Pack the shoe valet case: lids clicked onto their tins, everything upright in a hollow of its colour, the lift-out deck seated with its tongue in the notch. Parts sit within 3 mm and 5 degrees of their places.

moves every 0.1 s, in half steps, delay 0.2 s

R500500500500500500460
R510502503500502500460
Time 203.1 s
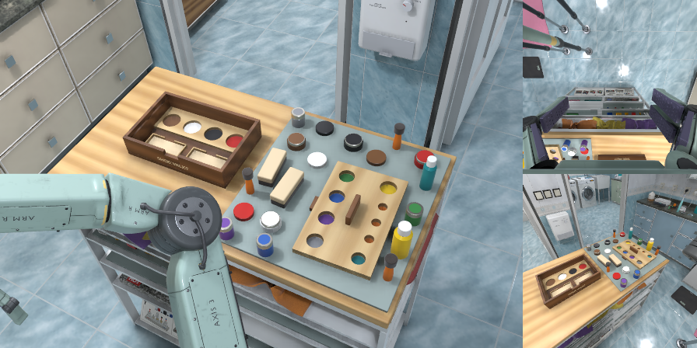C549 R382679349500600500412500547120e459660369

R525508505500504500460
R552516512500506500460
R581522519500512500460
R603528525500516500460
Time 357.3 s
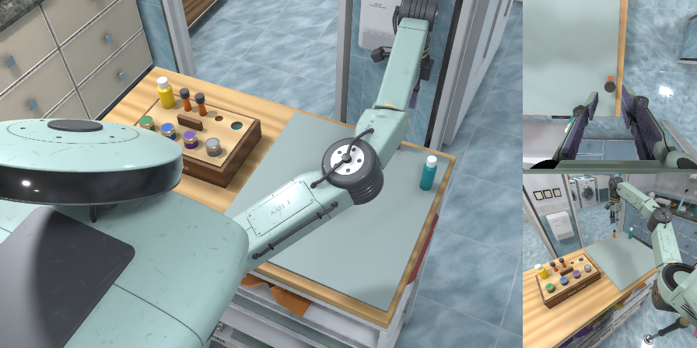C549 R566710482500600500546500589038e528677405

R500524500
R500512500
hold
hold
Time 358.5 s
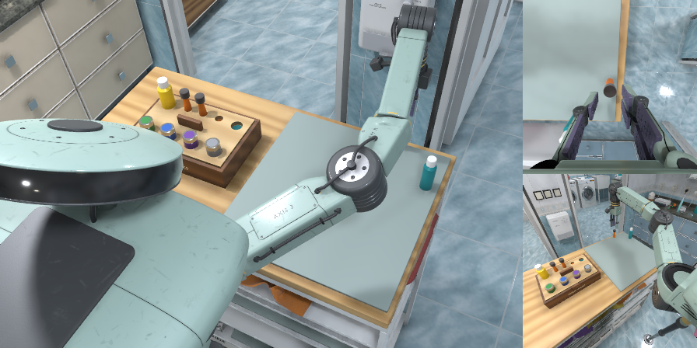C549 R566716482500600500546500589038e530679403

R500504500
R500518500
R500536500
R502542500
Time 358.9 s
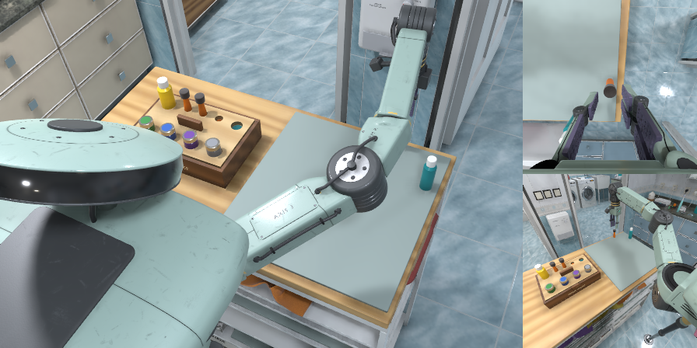C549 R566718482500600500546500589038e530680402

R500538500
R500526500
R500516500
R500508500
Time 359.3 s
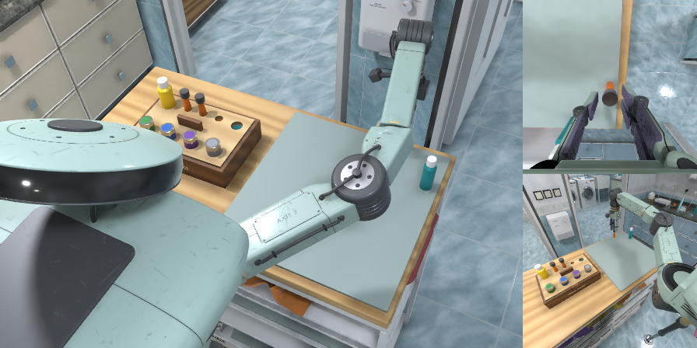C549 R566725482500600500546500589038e532684401

hold
hold
R500500500500500500462
hold
hold
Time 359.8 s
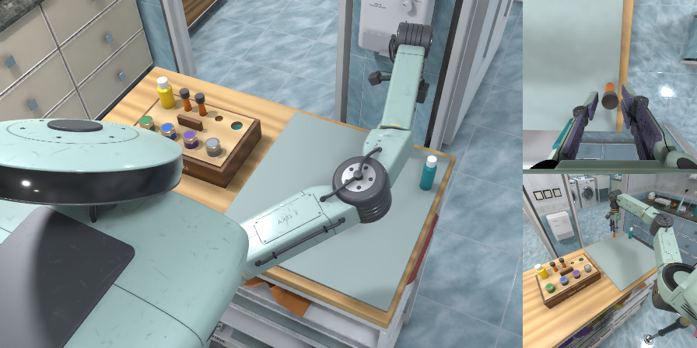C549 R566726482500600500546500589038e532684400

hold
hold
hold
hold
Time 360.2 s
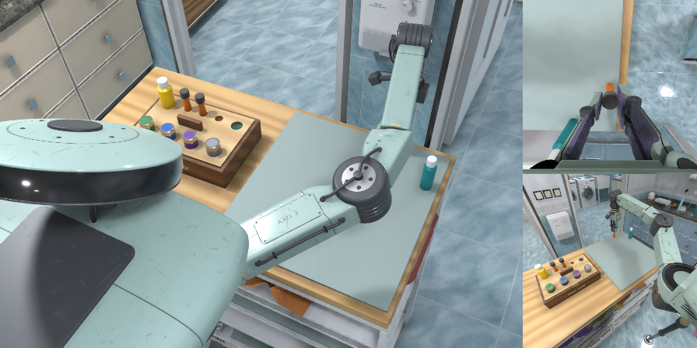C549 R566727482500600500546500589023e532684400

hold
R490486501
R472472503
R439460511
R407458516
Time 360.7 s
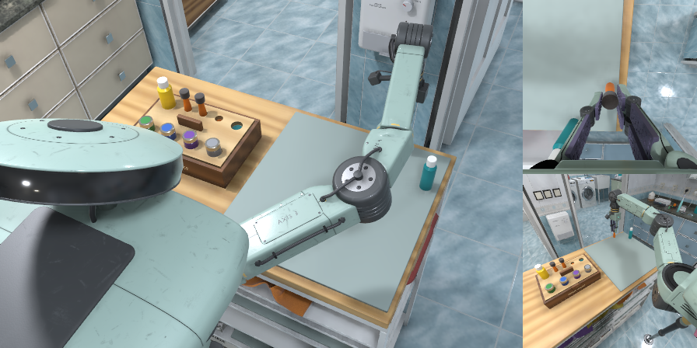C549 R565725482500600500546500589023e532683400

R385462519
R373468520
R372472522
R374476522
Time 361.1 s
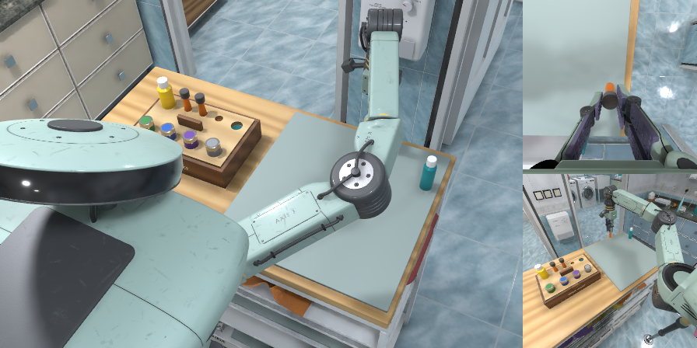C549 R545717485501600500546499589023e530677399

R374480522
R370480523
R374482522
R372482524
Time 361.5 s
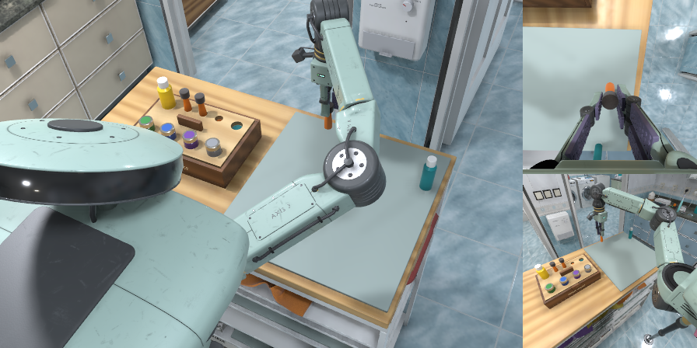C549 R517712490501600500546500589023e527673404

R374484522
R374484522
R374486522
R374486522
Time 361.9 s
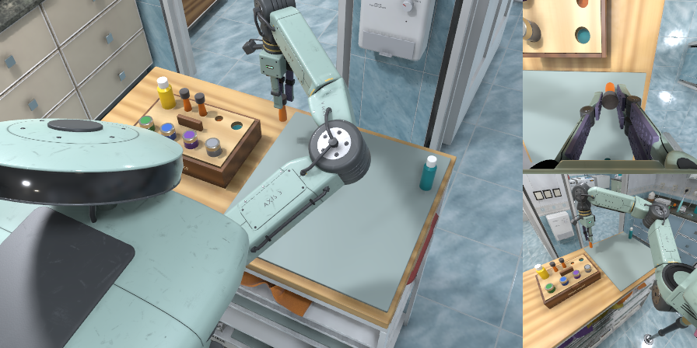C549 R490708495501600500546500589023e519668415

R381492519
R399496517
R427502512
R457506509
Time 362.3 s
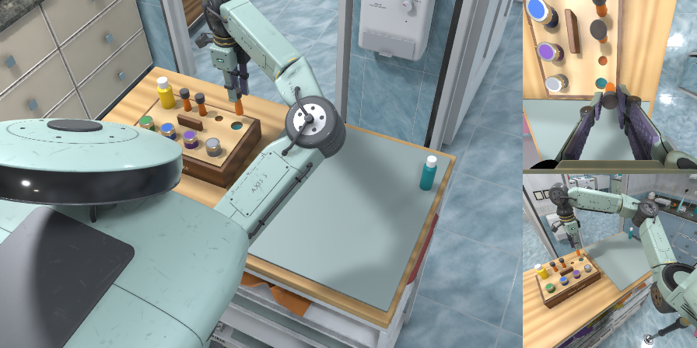C549 R464706499501600500546500589023e509665426

R480506504
hold
hold
hold
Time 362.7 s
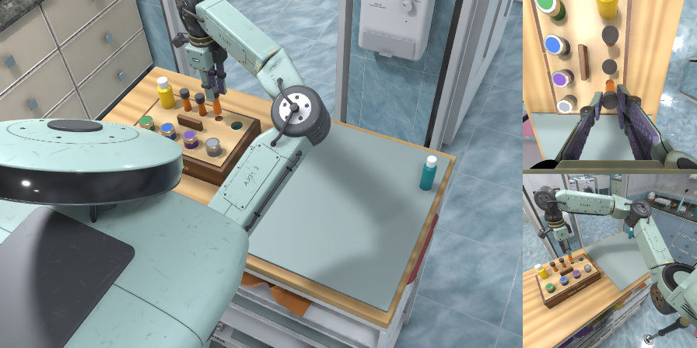C549 R456706501500600500546500589023e507665429

R502514500
R500528500
R500530500
R500524500
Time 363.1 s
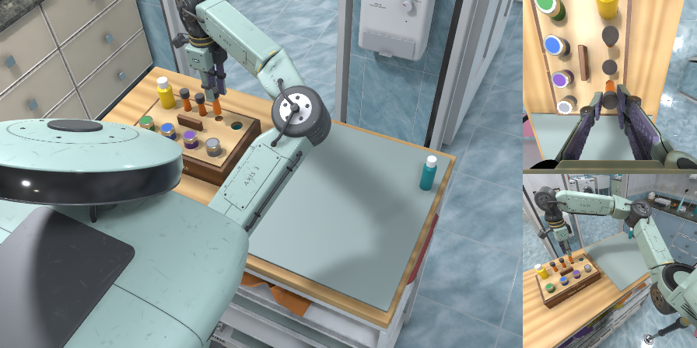C549 R456708501500600500546500589023e507666429

R500518500
R500514500
R500510500
R500506500
